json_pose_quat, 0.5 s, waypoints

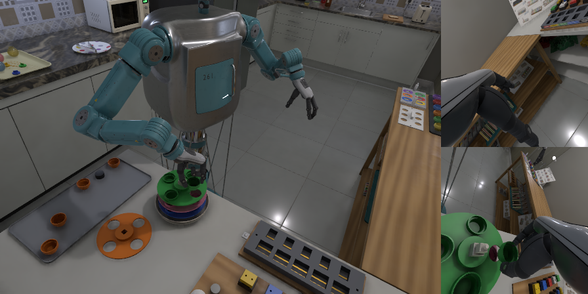R 363 -301 996, 19 -8 -98, 35 94 -1, 25, tips 15 19 124, 15 73 125, 7 45 64. L 360 283 1053, 0 0 -100, -100 0 0, 96, tips 15 12 123, 21 -106 124, 4 -106 125. Base. Camera 842 -706 1632, -54 58 -61, 69 72 8
{"right": {"position": [0.363, -0.301, 0.996], "rotation": [0.099, 0.178, 0.979, -0.021], "gripper": 0.025, "thumb": [0.015, 0.019, 0.124], "index": [0.015, 0.073, 0.125], "middle": [0.007, 0.045, 0.064]}, "left": {"position": [0.360, 0.283, 1.053], "rotation": [0.000, -0.707, 0.707, 0.001], "gripper": 0.096, "thumb": [0.015, 0.012, 0.123], "index": [0.021, -0.106, 0.124], "middle": [0.004, -0.106, 0.125]}, "base": [0.000, 0.000, 0.000]}

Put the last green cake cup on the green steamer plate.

{"right": {"position": [0.365, -0.294, 0.978], "rotation": [0.101, 0.178, 0.979, -0.018], "gripper": 0.009, "thumb": [0.017, 0.031, 0.123], "index": [0.017, 0.062, 0.123], "middle": [0.007, 0.046, 0.063]}, "left": {"rotation": [0.000, -0.707, 0.707, 0.000]}}
